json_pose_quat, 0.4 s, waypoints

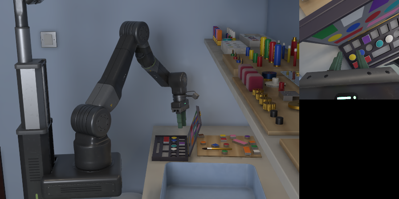R 473 386 86, 7 -11 -99, -51 -86 6, 37. Base. Camera 182 -1568 731, 7 97 -25, 100 -7 -2
{"arm": {"position": [0.473, 0.386, 0.086], "rotation": [0.046, 0.962, -0.263, 0.047], "gripper": 0.037}, "base": [0.000, 0.000, 0.000]}

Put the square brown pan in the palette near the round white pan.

{"arm": {"position": [0.516, 0.441, 0.092], "rotation": [0.092, 0.873, -0.468, 0.100]}}
